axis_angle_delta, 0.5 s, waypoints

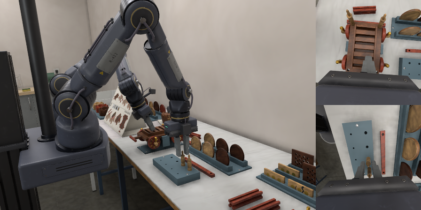R 394 -274 79, 0 0 -100, 100 -1 0, 21. L 400 3 103, 41 0 -91, -1 -100 0, 0. Base. Camera -44 -1048 440, 41 89 -20, 90 -43 -8

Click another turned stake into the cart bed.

right position: 0.0 0.0 0.0; gripper: 0.0
left position: 0.0 0.0 1.0; rotation: -0.34 0.93 -0.09 0.3; gripper: 0.0
base: 0.0 0.0 0.0
